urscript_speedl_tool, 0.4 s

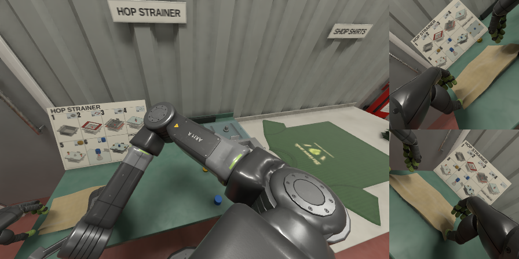R -304 512 187, -13 97 22, -49 -26 84, 41, tips 15 18 124, 21 74 125, 4 74 126, -13 75 122, -28 77 109. L -511 512 133, 0 97 26, 0 26 -97, 40, tips 15 -20 124, 21 -74 125, 4 -74 125, -12 -75 121, -28 -77 109. Base. Head -43 39. Camera 570, 1 64 77, 100 -1 0

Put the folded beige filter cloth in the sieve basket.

speedl(in_tool([-0.006, 0.004, -0.026, 0.00, 0.00, 0.00]), a=5) # right
rq_move(149) # right
set_thumb([0.000, 0.000, 0.000]) # right
set_index([0.000, 0.000, 0.000]) # right
set_middle([0.000, 0.000, 0.000]) # right
set_ring([0.000, 0.000, 0.000]) # right
set_little([0.000, 0.000, 0.000]) # right
speedl(in_tool([-0.005, -0.007, -0.027, 0.00, 0.00, 0.00]), a=5) # left
rq_move(148) # left
set_thumb([0.000, 0.000, 0.000]) # left
set_index([0.000, 0.000, 0.000]) # left
set_middle([0.000, 0.000, 0.000]) # left
set_ring([0.000, 0.000, 0.000]) # left
set_little([0.000, 0.000, 0.000]) # left
set_base([0.000, 0.000, 0.000])
set_head([0.00, 0.00])
